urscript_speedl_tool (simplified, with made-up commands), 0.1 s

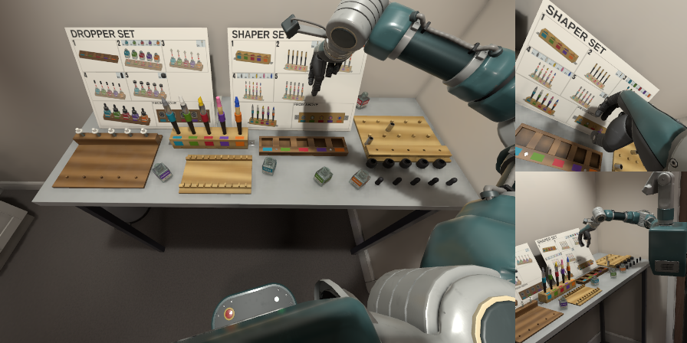R 152 328 492, -1 100 2, 13 -2 99, 28, tips 15 25 124, 24 68 125, 7 68 125, -10 40 66, -22 40 59. Base. Camera 529, 0 83 55, 100 0 0

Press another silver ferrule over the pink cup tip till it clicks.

speedl(in_tool([-0.227, 0.045, 0.057, 0.03, 0.01, -0.02]), a=5)
rq_move(181)
set_thumb([0.000, 0.000, 0.000])
set_index([0.000, 0.000, 0.000])
set_middle([0.000, 0.000, 0.000])
set_ring([0.000, 0.000, 0.000])
set_little([0.000, 0.000, 0.000])
set_base([0.000, 0.000, 0.00])
